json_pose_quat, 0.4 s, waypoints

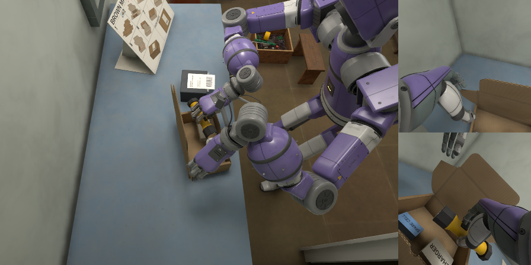R 530 25 135, 33 -7 -94, 91 29 30, 26, tips 15 23 125, 21 64 125, 4 64 125, -13 62 122. L 576 207 246, 9 -37 -92, -76 -63 17, 63, tips 15 -8 124, 21 -86 126, 4 -86 125, -13 -87 121. Base. Camera 660 484 948, -12 -44 -89, -98 19 4
{"right": {"position": [0.530, 0.025, 0.135], "rotation": [0.154, 0.590, 0.789, 0.073], "gripper": 0.026, "thumb": [0.015, 0.023, 0.125], "index": [0.021, 0.064, 0.125], "middle": [0.004, 0.064, 0.125], "ring": [-0.013, 0.062, 0.122]}, "left": {"position": [0.576, 0.207, 0.246], "rotation": [0.152, 0.894, -0.405, 0.121], "gripper": 0.063, "thumb": [0.015, -0.008, 0.124], "index": [0.021, -0.086, 0.126], "middle": [0.004, -0.086, 0.125], "ring": [-0.013, -0.087, 0.121]}, "base": [0.000, 0.000, 0.000]}

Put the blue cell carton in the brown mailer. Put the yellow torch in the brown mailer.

{"right": {"position": [0.542, 0.075, 0.126], "rotation": [0.167, 0.686, 0.704, 0.077], "gripper": 0.012, "thumb": [0.014, 0.045, 0.119], "index": [0.021, 0.054, 0.122], "middle": [0.005, 0.058, 0.123], "ring": [-0.012, 0.058, 0.121]}, "left": {"position": [0.602, 0.240, 0.259], "rotation": [0.246, 0.911, -0.257, 0.208], "gripper": 0.064, "index": [0.021, -0.085, 0.125], "ring": [-0.013, -0.086, 0.121]}}
